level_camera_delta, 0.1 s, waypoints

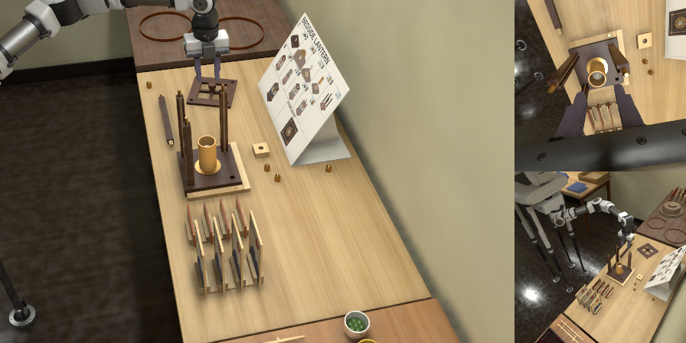R -110 966 1348, 1 100 -5, 97 0 23, 37. Base. Camera 1275, 2 70 71, 100 -2 0

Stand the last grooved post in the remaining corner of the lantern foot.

R449536590469500492500 B500500500
